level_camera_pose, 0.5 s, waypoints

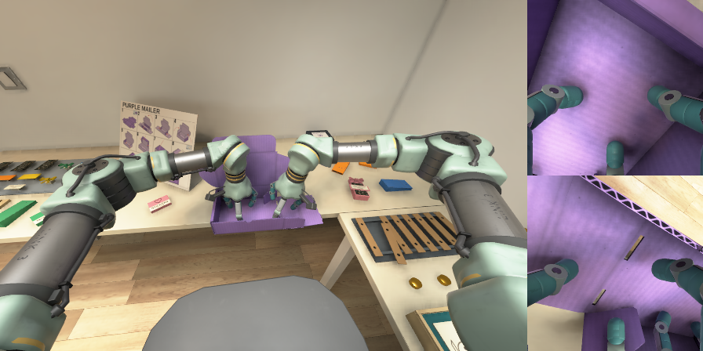R 60 477 399, -21 97 8, -97 -20 -9, 73, tips 0 -46 147, 39 23 147, -37 22 147. L -82 495 399, 0 100 0, -91 0 42, 66, tips 0 41 147, 35 -21 146, -35 -20 146. Base. Head -7 40. Camera 512, 0 65 76, 100 0 0
R515619350479597508403480491073t500500500i500500500m500500500 L479624350500600500409500542066t500500500i500500500m500500500 B500500500 E500500

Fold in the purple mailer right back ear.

R527619349476597501403476491075m496501500 L479626350500600500409500542074t500501500i502498501m494495502
